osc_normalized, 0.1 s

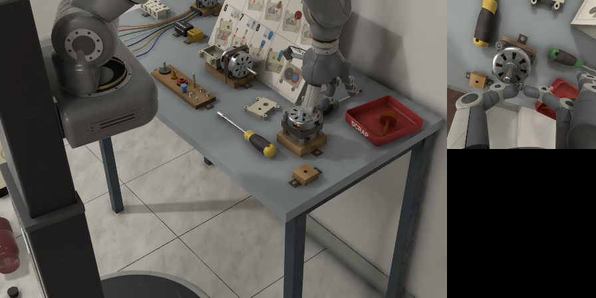R 576 -59 98, 0 0 -100, 88 48 0, 8, tips 0 -17 158, 30 112 167, 0 13 160, -30 112 167. Camera -217 -1133 1046, 34 70 -62, 88 -47 -4

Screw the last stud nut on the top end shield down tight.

[-0.002, 0.003, 0.000, 0.000, 0.000, 0.355, 0.89, 0.000, 0.000, 0.000, 0.000, 0.024, -0.018, 0.000, 0.000, 0.000, 0.000, 0.026, -0.019]
